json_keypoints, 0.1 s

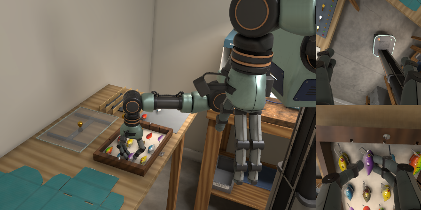R 472 -225 26, -1 0 -100, 92 -38 0, 15, tips 0 -17 145, 12 16 146, -12 15 147. L 315 327 460, 0 0 -100, 0 -100 0, 126, tips 0 75 145, 12 -74 147, -12 -74 147. Base. Camera 504 750 763, -11 -88 -46, -99 9 7
{"right": {"points": [473.0, -224.8, 145.7, 456.0, -218.4, 25.8, 488.5, -231.7, 25.6], "thumb": [0.0, -16.8, 145.1], "index": [11.5, 15.9, 146.3], "middle": [-11.5, 14.9, 146.6]}, "left": {"points": [314.9, 327.1, 580.4, 314.7, 254.0, 460.4, 314.7, 400.1, 460.3], "thumb": [0.0, 75.1, 145.4], "index": [11.5, -74.1, 146.5], "middle": [-11.5, -74.1, 146.5]}, "base": [0.0, 0.0, 0.000]}

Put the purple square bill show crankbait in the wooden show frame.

{"right": {"points": [472.4, -224.8, 142.9, 462.1, -220.9, 22.9, 481.8, -229.0, 22.8], "thumb": [0.0, -15.8, 144.6], "index": [11.5, 15.4, 145.8], "middle": [-11.5, 13.9, 146.1]}, "left": {"points": [314.8, 327.1, 580.4, 314.5, 254.0, 460.4, 314.5, 400.1, 460.4]}, "base": [-0.1, -0.1, 0.000]}
